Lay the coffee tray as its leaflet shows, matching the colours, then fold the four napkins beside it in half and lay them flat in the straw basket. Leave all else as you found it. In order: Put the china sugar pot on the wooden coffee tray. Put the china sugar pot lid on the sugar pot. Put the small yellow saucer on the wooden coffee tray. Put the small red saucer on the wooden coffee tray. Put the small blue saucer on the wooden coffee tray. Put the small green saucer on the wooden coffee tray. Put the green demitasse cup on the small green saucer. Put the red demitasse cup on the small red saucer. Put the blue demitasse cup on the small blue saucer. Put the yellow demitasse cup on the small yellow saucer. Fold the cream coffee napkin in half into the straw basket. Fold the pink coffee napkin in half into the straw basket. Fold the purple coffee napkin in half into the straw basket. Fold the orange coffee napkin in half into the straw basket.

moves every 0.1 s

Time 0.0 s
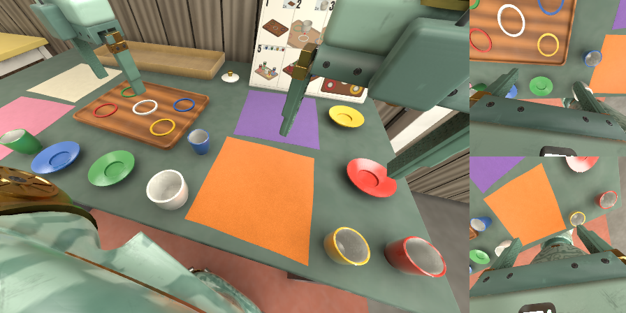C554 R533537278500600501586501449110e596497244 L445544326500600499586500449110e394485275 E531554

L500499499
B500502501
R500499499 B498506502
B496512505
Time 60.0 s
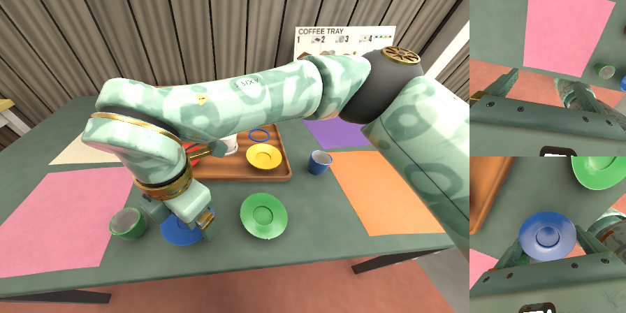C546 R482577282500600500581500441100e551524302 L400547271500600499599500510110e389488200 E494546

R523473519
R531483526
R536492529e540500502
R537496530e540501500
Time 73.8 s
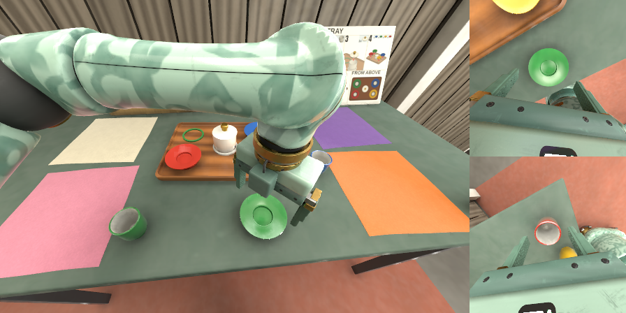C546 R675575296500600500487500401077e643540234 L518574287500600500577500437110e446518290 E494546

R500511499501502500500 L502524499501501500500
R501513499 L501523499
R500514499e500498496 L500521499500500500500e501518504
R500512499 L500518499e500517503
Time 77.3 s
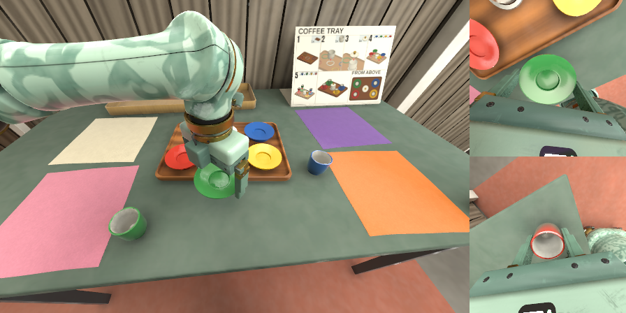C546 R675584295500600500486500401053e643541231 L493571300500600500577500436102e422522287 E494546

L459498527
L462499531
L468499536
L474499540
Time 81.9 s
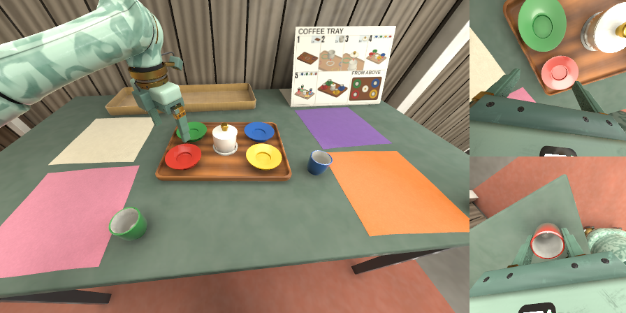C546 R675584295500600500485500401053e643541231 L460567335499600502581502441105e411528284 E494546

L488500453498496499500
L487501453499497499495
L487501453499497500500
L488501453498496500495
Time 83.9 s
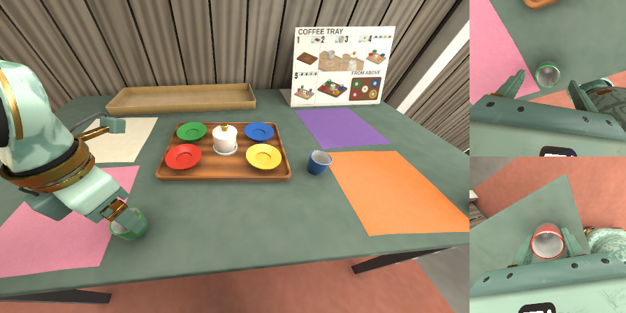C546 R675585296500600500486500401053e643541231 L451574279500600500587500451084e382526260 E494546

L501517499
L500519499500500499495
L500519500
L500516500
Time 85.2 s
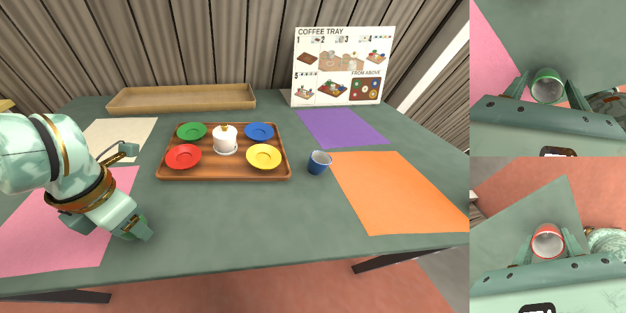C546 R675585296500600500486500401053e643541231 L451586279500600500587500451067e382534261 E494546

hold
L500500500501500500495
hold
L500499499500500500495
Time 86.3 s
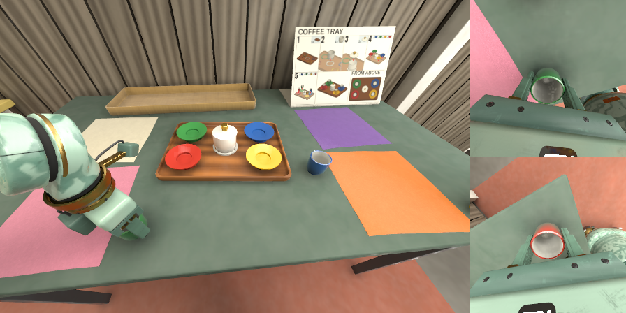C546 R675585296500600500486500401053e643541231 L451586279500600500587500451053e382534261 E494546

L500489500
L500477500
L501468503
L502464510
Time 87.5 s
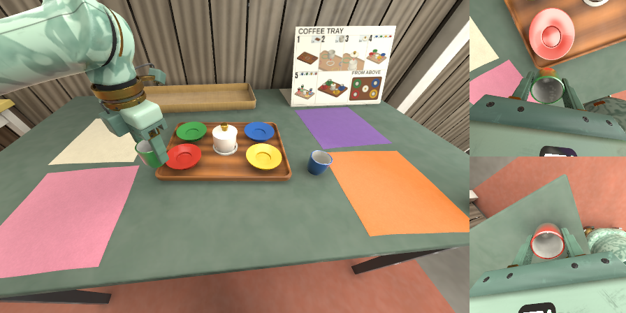C546 R675584295500600500486500401053e643541231 L458566314500600499583499444053e399524276 E494546

L509501546502503500500
L509501546501503500500
L509500546501503500500
L508501545501503500500
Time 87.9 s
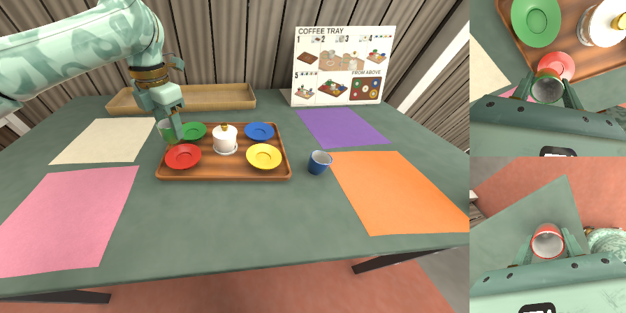C546 R675584295500600500486500401053e643541231 L462567334500600499580499440053e413526285 E494546

L508502542501503500500e537510515
L507504538502503500500
L506507532
L505509526
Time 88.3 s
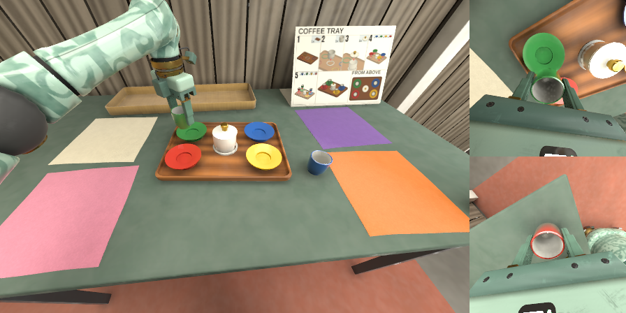C546 R675584295500600500486500401053e643541231 L465568351501600499577499437053e430529291 E494546

L504510520
L503509515501500500500
L501506508
hold
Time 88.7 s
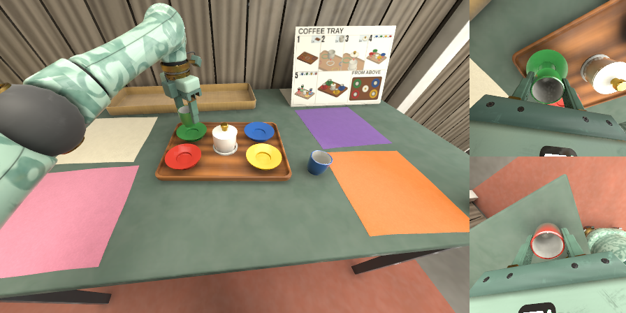C546 R675584295500600500486500401053e643541231 L466572358501600500577499437053e439531292 E494546

hold
hold
L500504499
L500508499
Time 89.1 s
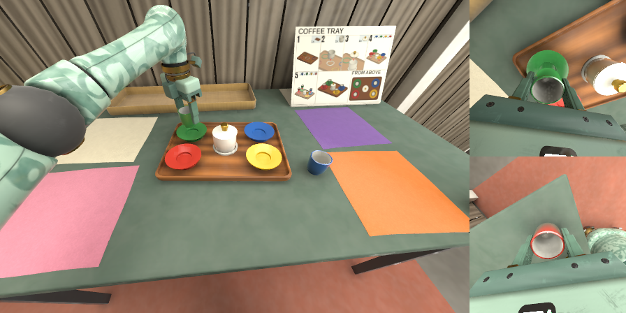C546 R675584295500600500486500401053e643541231 L466572358500600500577500437053e439532292 E494546

L500511499
L500511499
L499511499
L499510499
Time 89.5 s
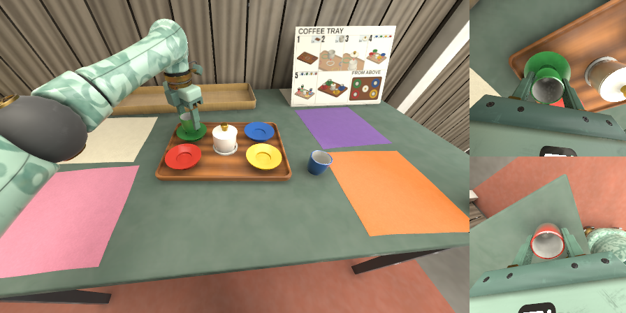C546 R675584295500600500486500401053e643541231 L466578358500600500577500437053e437535293 E494546

L500507500
L501505500
L501503499
hold
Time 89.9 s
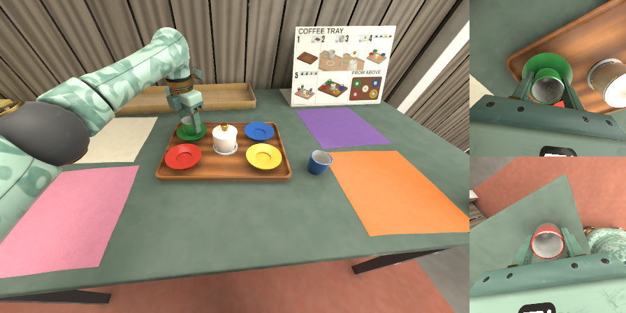C546 R675584295500600500486500401053e643541231 L466581358500600500577500437053e437536293 E494546

hold
L500499500500500500526
hold
L500499499
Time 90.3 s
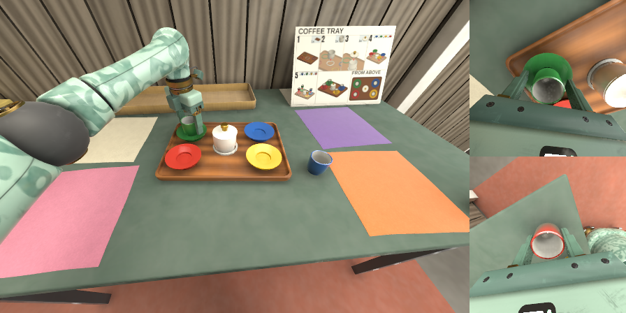C546 R675584295500600500486500401053e643541231 L466581358500600500577500437074e437536293 E494546

hold
hold
hold
R500488500 L500493500
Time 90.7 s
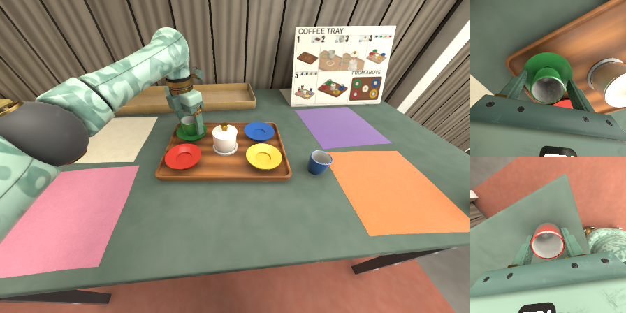C546 R675584295500600500485500401053e643541231 L466580358500600500577500437079e437536293 E494546

R500475500 L500484500
R498463500 L500476499
R493458500 L500472499
R480462501500496499500 L498475498
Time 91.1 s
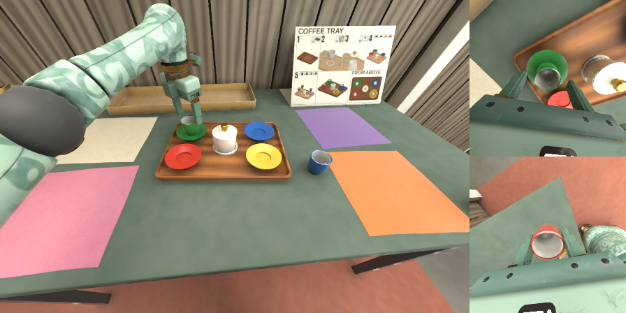C546 R673568295500600501486501401053e643538234 L466570358501600500577500437079e439531292 E494546

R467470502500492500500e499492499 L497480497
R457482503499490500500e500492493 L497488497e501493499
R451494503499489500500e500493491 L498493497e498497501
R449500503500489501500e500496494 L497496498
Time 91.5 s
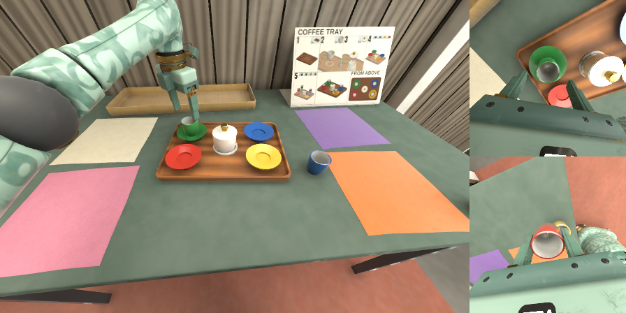C546 R656562297501600500500500400053e643536232 L465566357500600500577500437079e439528292 E494546

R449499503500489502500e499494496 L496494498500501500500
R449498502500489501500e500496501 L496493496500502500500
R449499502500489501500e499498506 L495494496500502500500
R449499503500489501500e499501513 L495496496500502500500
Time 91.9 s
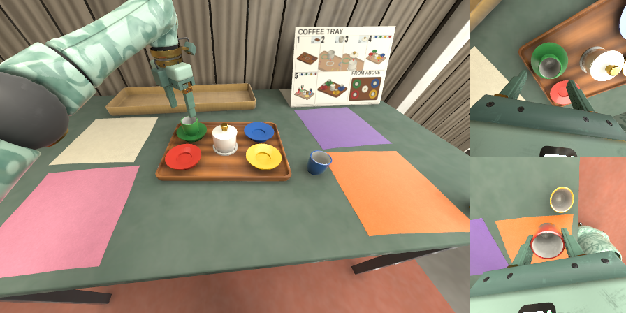C546 R632562299501600500518500402054e643534232 L463563356500600500576500435079e436527292 E494546

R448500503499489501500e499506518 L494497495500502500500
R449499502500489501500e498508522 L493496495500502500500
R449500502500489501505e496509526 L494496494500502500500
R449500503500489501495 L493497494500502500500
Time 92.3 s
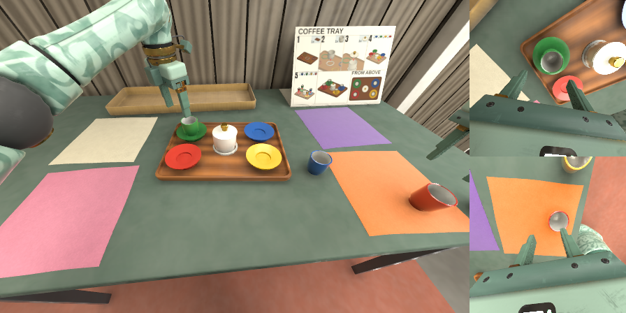C546 R612562300501600500532500405049e642537241 L461562354500600500574500433079e431527291 E494546

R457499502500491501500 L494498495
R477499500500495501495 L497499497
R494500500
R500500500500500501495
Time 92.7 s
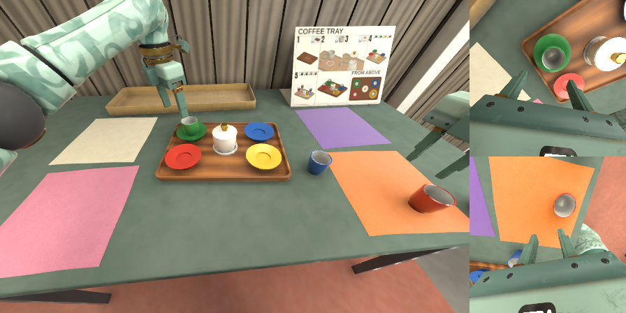C546 R601562301500600500540500408040e640539249 L460562353500600500573500432079e429527290 E494546

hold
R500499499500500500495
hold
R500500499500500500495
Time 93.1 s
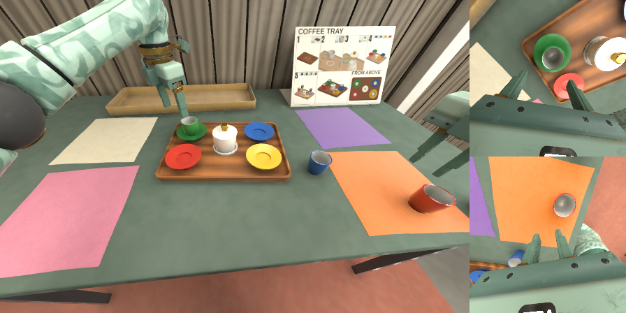C546 R601562301500600500540500408025e640539249 L460562353500600500573500432079e429527290 E494546

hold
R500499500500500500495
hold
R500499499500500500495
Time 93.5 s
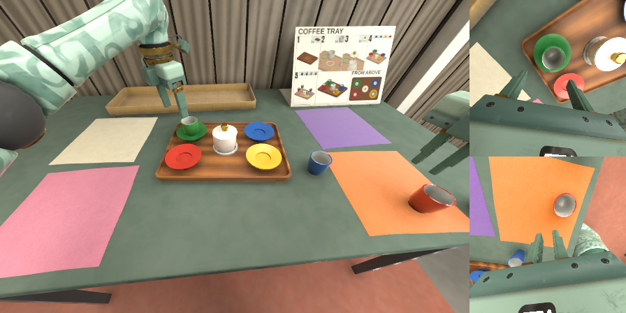C546 R601562301500600500540500408015e640539249 L460562353500600500573500432079e429527290 E494546

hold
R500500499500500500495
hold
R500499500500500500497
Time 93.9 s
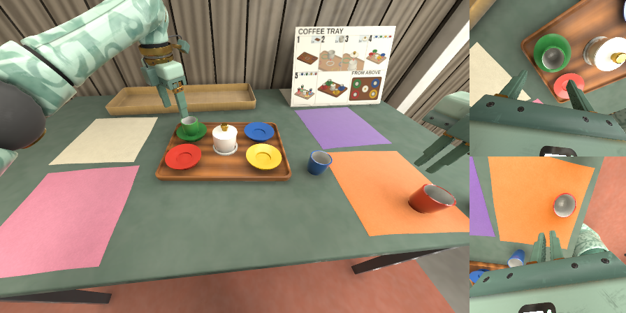C546 R601562301500600500540500408003e640539249 L460562353500600500573500432079e429527290 E494546

hold
R500499499501500500540 L499499499
R503501497501500500540 L494498494500502500500
R506502495500501500540 L486497488500504500500
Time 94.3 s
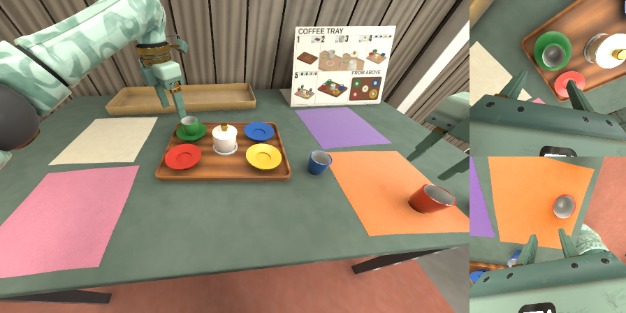C546 R602562300500600501540501408043e640539248 L458561351500600500572500430079e427527290 E494546

R509503494500501500540 L478497483500505500500
R512505493500501500540 L472496479500507500495
R513506492500502500515 L468495476500508500500
R513506492500502500500 L467495475500509500500
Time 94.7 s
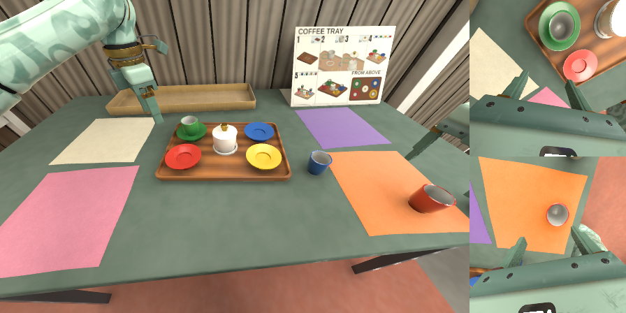C546 R607565297500600501538501407089e642537241 L446560342501600501564500423074e411528284 E494546

R512506493500502500500 L467495474500509501500
R510506493500502500500 L466495474500509501500
R510507493 L466495474499509500500
R511508493500501500500 L466496473499509500495e469496473
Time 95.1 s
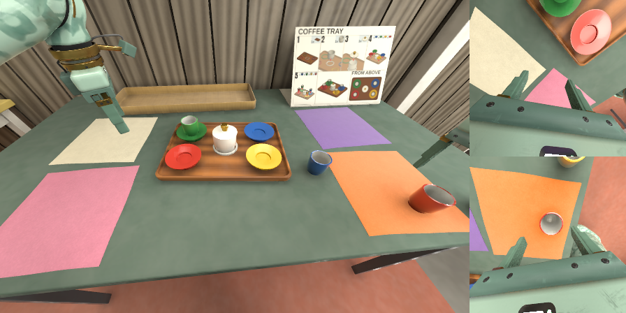C546 R611568295500600501536501407089e643534233 L433559332500600501554501416074e396528275 E494546

R509509495 L468496472499509501500e472496473
R506509496 L469496471499509501497e474494471
R504511498 L470497470499510501500e475496469
R502514499500500500495 L472497468500511500495e476498467
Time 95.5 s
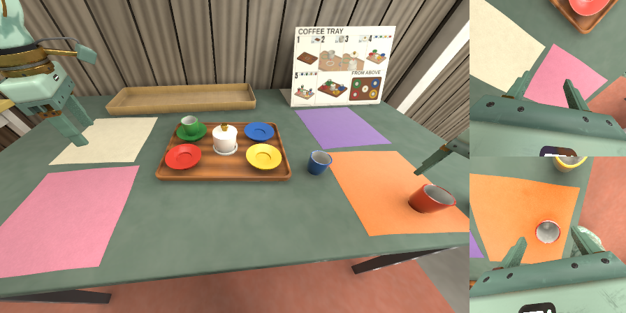C546 R615572294500600500535501406089e643533228 L419557319500600500541501409066e383527261 E494546

R500516499 L475498466500512500500e478501467
R499515499500500500496 L477499465499512501495e480499465
R500514499 L479499467499512501500e483499466
R500512499 L481499469499511500500
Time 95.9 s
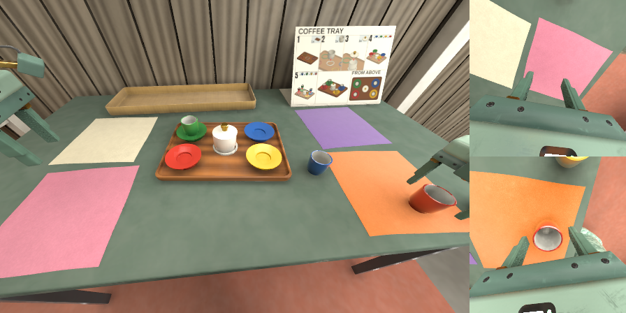C546 R615580293500600500535500406080e643533227 L408557303500600501522501403056e374527246 E494546

R500511499 L483499473499509500500
R500510500 L486499477499508501500e491501476
R500509500 L489499481499507501500e493500480
R500507499 L491499485500505500500
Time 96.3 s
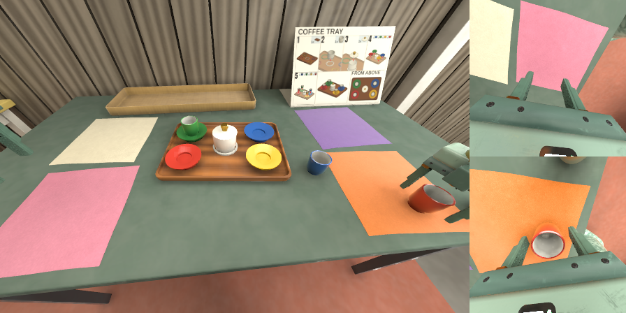C546 R614584294500600500535500406080e643533227 L403557294500600500512500401056e370528235 E494546

R500504499 L494500491
hold
hold
hold
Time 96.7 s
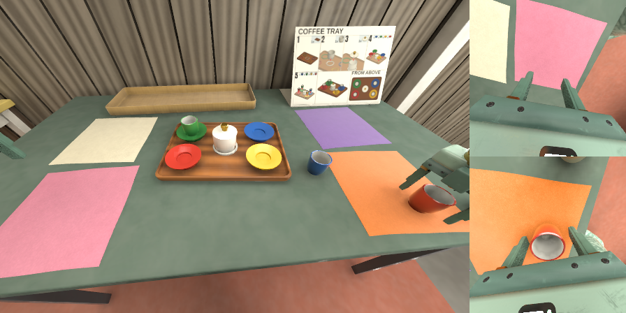C546 R614585293500600500535500406080e643533227 L402557292500600500510500401056e370529233 E494546

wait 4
L501499500
hold
L500500500
hold
R500499500500500500492
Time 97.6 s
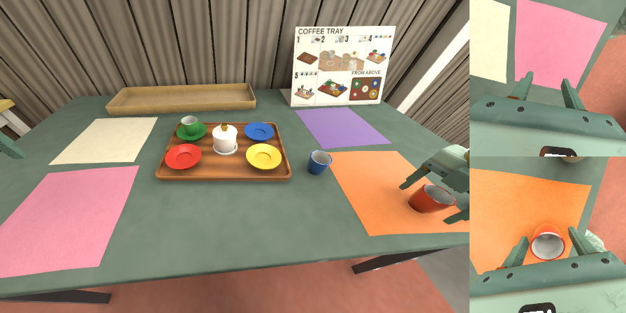C546 R614585293500600500535500406080e643533227 L402557292500600500510500401056e370528233 E494546

hold
R500500499500500500492
R500500499
R500500499501500500492
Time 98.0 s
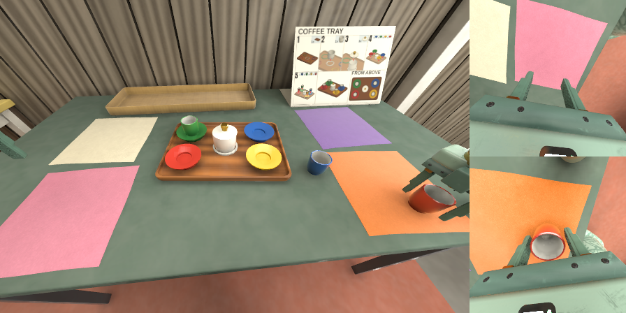C546 R614585293500600500535500406064e643533227 L402557292500600500510500401056e370528233 E494546

hold
R500499500500500500492
R500499500
hold
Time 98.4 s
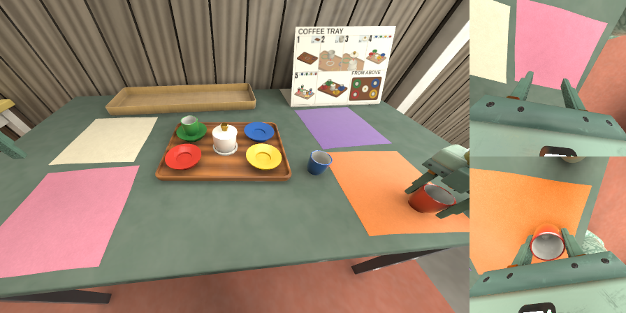C546 R614585294500600501535501406053e643533226 L402557292500600500510500401056e370529233 E494546

L500499499
R500499499500500500492
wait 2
R500490500
R500480500
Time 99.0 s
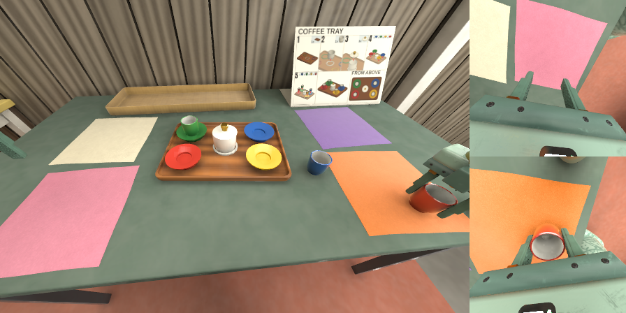C546 R614583293500600501535501406053e643533226 L402557292500600500510500401056e370528233 E494546

R497473500
R491469500500499500500
R480475501500495500500
R469484502500490500500
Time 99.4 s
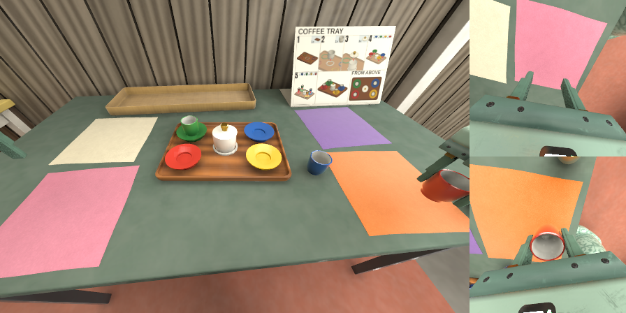C546 R611572294500600501537501407053e643533231 L402557292500600500510500401056e370528233 E494546

R463492502500488500500
R462497502500489500500
R461499501499489500500 L500499499500501500500
R461499501500489500500
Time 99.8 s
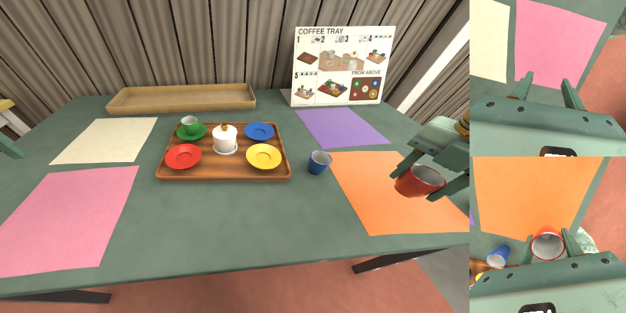C546 R593570294500600500554500416053e641539246 L402557292500600500510500400056e370528233 E494546

R461498502500489501500e487510539 L500500500500500500500
R461498502500489501500
R461499502500489500500
R461499502500489500500e480498537
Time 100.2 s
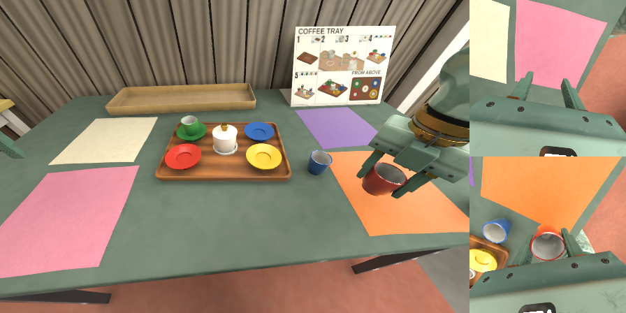C546 R578569295500600501566500425053e634543264 L402557292500600500510500400056e370528233 E494546

R461498502500490501500e479495534
R461498503500491501500e477494533
R461499503500492501500e473496533
R461499503500493501500e470498532
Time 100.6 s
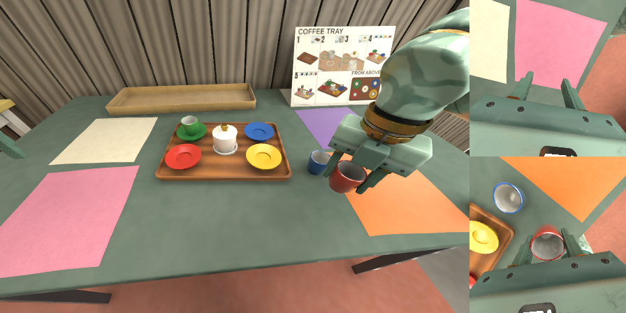C546 R558569297501600500577500437053e623541280 L402557292500600500510500400056e370528233 E494546

R461499503500494501500e468498530
R461499503500494501500e468494527
R461499504500494501500
R461498504500494501500
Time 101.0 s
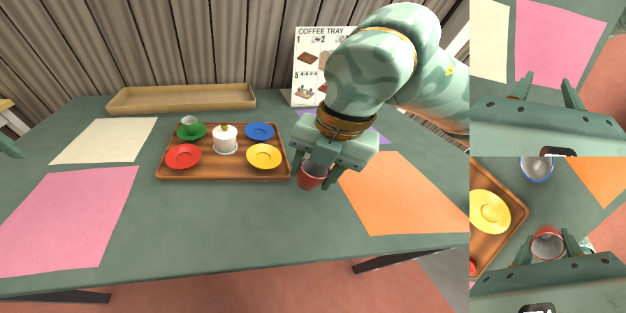C546 R541568298501600500583500444053e608538292 L402557292500600500510500400056e370528233 E494546

R461498504500493501500
R461499504501494501500
R460499504501494501500
R461499504500494501500
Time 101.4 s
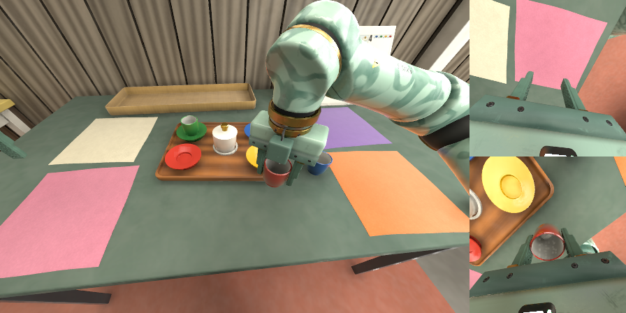C546 R523568300501600500588500453053e591536300 L402557292500600500510500400056e370528233 E494546

R461498505500494501500
R461498506500493501500e463499508
R461499508500493501500
R462499510501493501500
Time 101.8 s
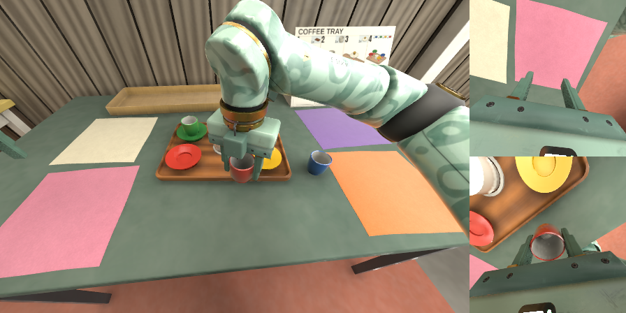C546 R508568302501600500592499461053e575535304 L402557292500600500510500400056e370528233 E494546

R463498513501494501500
R464498515500495501500
R465498518500495501500
R467498522501495501500
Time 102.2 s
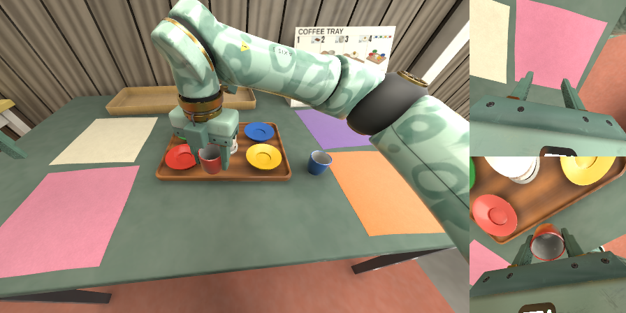C546 R491567308501600500595499469053e559531304 L402557292500600500510500400056e370529233 E494546

R468498524501495502500e468497496
R470498525500495502500
R473500525500495501500
R475502523501496501500
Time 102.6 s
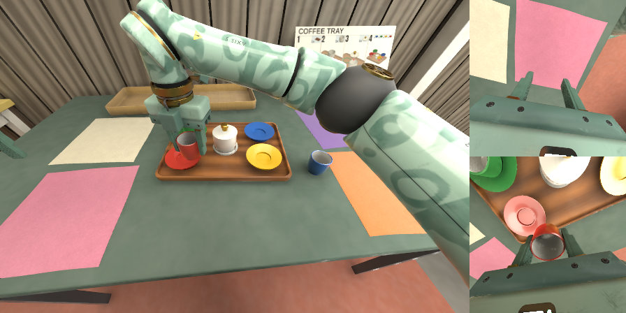C546 R476567319500600499598499478053e544528301 L402557292500600500510500400056e370528233 E494546

R479505519
R483507516501499501500
R487508513
R491507510
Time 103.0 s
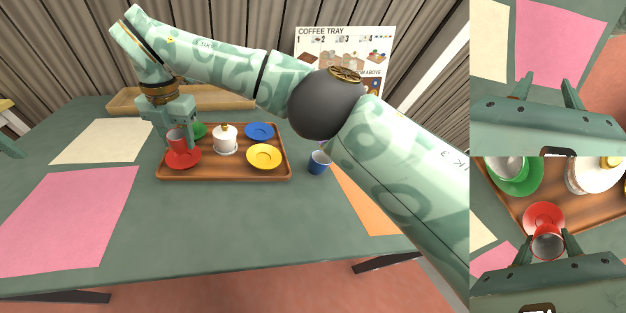C546 R468570326500600500598500480053e533528297 L402557292500600500510500400056e370528233 E494546

R496504506
hold
hold
hold
